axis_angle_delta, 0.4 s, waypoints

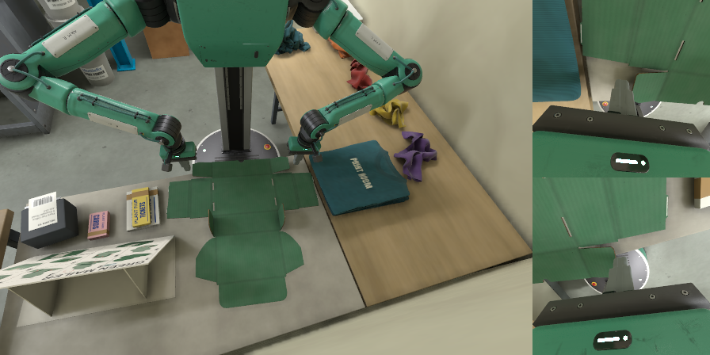R 413 -203 52, -1 10 -99, -2 -99 -10, 0. L 417 212 52, 0 -10 -100, -1 -100 10, 0. Base. Camera 957 -41 863, -50 13 -85, 13 99 8

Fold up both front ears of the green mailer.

right position: 0.5 -0.5 -3.6; rotation: -0.99 -0.02 0.14 6.1
left position: 0.2 -0.4 -3.0; rotation: 0.99 0.01 0.13 6.0
base: 0.0 0.0 0.0
